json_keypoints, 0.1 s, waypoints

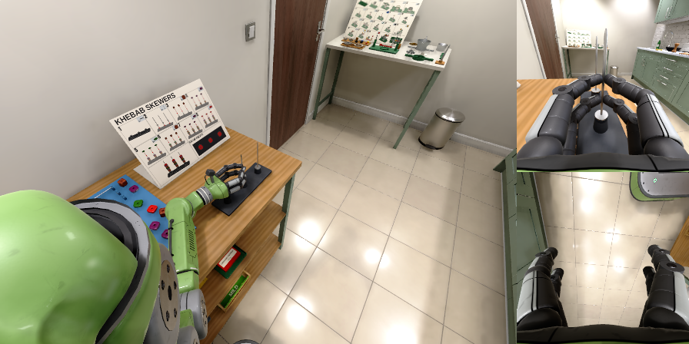R 369 -438 799, 0 0 -100, 0 100 0, 126, tips 18 -74 147, 18 74 147, -18 74 147, -18 -74 147. L 577 368 956, 95 -31 0, -31 -95 3, 0, tips 18 8 146, 18 -8 147, -18 -9 147, -18 7 147. Base. Head 29 46. Camera 103 38 1546, 61 33 -72, 48 -88 0
{"right": {"points": [369.3, -438.1, 919.5, 369.1, -511.0, 799.4, 369.1, -364.9, 799.6], "thumb": [18.4, -73.8, 146.7], "index": [18.4, 73.7, 146.7], "middle": [-18.4, 73.7, 146.7], "ring": [-18.4, -73.7, 146.7]}, "left": {"points": [462.4, 404.7, 956.5, 573.5, 358.3, 956.7, 579.7, 377.3, 956.1], "thumb": [18.4, 8.2, 146.4], "index": [18.4, -7.6, 146.8], "middle": [-18.4, -8.6, 146.5], "ring": [-18.4, 7.5, 146.7]}, "base": [0.0, 0.0, 0.000], "head": [0.498, 0.801]}

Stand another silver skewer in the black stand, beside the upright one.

{"right": {"points": [369.5, -437.6, 920.3, 369.4, -510.5, 800.2, 369.4, -364.4, 800.4], "index": [18.4, 73.6, 146.7], "middle": [-18.4, 73.6, 146.7]}, "left": {"points": [462.2, 405.0, 953.9, 573.3, 358.6, 954.0, 579.4, 377.6, 953.5], "thumb": [18.4, 3.4, 144.3], "index": [18.4, -0.5, 143.7], "middle": [-18.4, -1.9, 143.4], "ring": [-18.4, 0.5, 143.6]}, "base": [0.1, 0.5, 0.000], "head": [0.496, 0.800]}
